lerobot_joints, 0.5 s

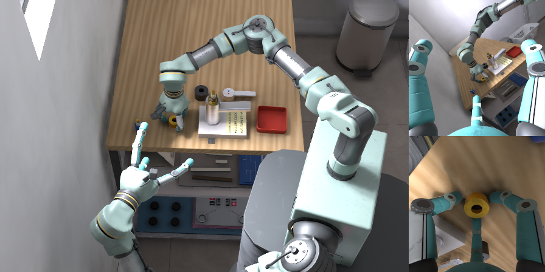R joints 89 44 -104 88 -117 90 -110, 544 -282 15, 1 -1 -100, 62 -79 1, 53, tips 0 -35 146, 28 16 146, -31 18 146. L joints 51 25 -17 104 -92 91 -151, 461 42 335, -11 -99 -7, -99 11 -2, 142, tips 0 82 147, 71 -41 147, -71 -41 147. Torso joints 308. Base. Camera 126 766 1535, 17 -55 -82, -95 -31 1
{"right_j1.pos": 89.3, "right_j2.pos": 43.7, "right_j3.pos": -103.7, "right_j4.pos": 88.1, "right_j5.pos": -117.3, "right_j6.pos": 90.0, "right_j7.pos": -110.0, "right_grip.pos": 37, "right_thumb_x.pos": 0.0, "right_thumb_y.pos": -35.2, "right_thumb_z.pos": 146.4, "right_index_x.pos": 28.1, "right_index_y.pos": 16.3, "right_index_z.pos": 146.3, "right_middle_x.pos": -30.6, "right_middle_y.pos": 17.5, "right_middle_z.pos": 146.4, "left_j1.pos": 51.3, "left_j2.pos": 25.2, "left_j3.pos": -16.6, "left_j4.pos": 104.3, "left_j5.pos": -91.5, "left_j6.pos": 90.7, "left_j7.pos": -151.5, "left_grip.pos": 100, "left_thumb_x.pos": 0.0, "left_thumb_y.pos": 82.0, "left_thumb_z.pos": 146.6, "left_index_x.pos": 71.1, "left_index_y.pos": -41.0, "left_index_z.pos": 146.5, "left_middle_x.pos": -71.1, "left_middle_y.pos": -41.0, "left_middle_z.pos": 146.5, "t1.pos": 308.4, "forward.pos": 0.0, "left.pos": 0.0, "turn_left.pos": 0.0}

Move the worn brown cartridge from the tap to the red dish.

{"right_j1.pos": 95.1, "right_j2.pos": 44.7, "right_j3.pos": -104.0, "right_j4.pos": 90.3, "right_j5.pos": -115.7, "right_j6.pos": 95.1, "right_j7.pos": -112.6, "right_grip.pos": 13, "right_thumb_x.pos": 0.0, "right_thumb_y.pos": -24.9, "right_thumb_z.pos": 143.3, "right_index_x.pos": 16.0, "right_index_y.pos": 9.3, "right_index_z.pos": 141.6, "right_middle_x.pos": -18.1, "right_middle_y.pos": 10.4, "right_middle_z.pos": 141.8, "left_j1.pos": 51.3, "left_j2.pos": 25.2, "left_j3.pos": -16.6, "left_j4.pos": 104.4, "left_j5.pos": -91.5, "left_j6.pos": 90.7, "left_j7.pos": -151.4, "left_grip.pos": 100, "left_thumb_x.pos": 0.0, "left_thumb_y.pos": 82.0, "left_thumb_z.pos": 146.6, "left_index_x.pos": 71.1, "left_index_y.pos": -41.0, "left_index_z.pos": 146.5, "left_middle_x.pos": -71.1, "left_middle_y.pos": -41.0, "left_middle_z.pos": 146.5, "t1.pos": 308.4, "forward.pos": 0.1, "left.pos": 0.0, "turn_left.pos": 0.0}
